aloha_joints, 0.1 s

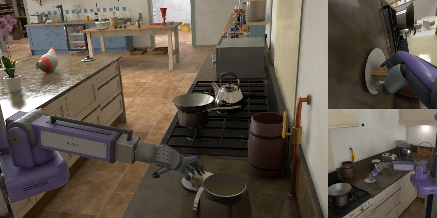R joints 44 80 49 50 -57 -124, 579 -348 920, 45 -38 -81, 66 75 2, 44, tips 15 19 121, 21 78 123, 4 78 123, -13 80 119, -28 81 107. Torso joints 681. Camera -102 -1290 1661, 47 81 -35, 85 -53 -7
[0.774, 1.395, 0.049, 0.865, -0.996, -2.169, 0.47, 0.015, 0.019, 0.121, 0.021, 0.078, 0.123, 0.004, 0.078, 0.123, -0.013, 0.080, 0.119, -0.028, 0.081, 0.107, 0.681]

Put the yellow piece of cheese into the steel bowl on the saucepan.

[0.773, 1.396, 0.049, 0.864, -0.997, -2.168, 0.48, 0.015, 0.016, 0.122, 0.021, 0.079, 0.123, 0.004, 0.077, 0.123, -0.013, 0.079, 0.119, -0.028, 0.080, 0.107, 0.681]
